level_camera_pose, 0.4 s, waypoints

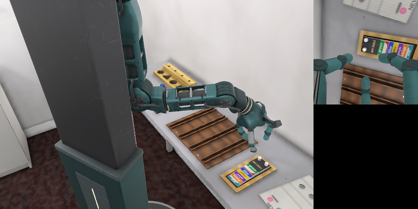R 310 644 654, 27 96 -2, -95 27 -14, 59, tips 0 -38 152, 33 19 152, -33 19 153. Base. Camera 752, -3 58 81, 100 5 0
R578661413527596498405527486059t500500500i500500500m500500500 B500500500

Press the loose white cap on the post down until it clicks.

R575658413534594497407534486060i501500500
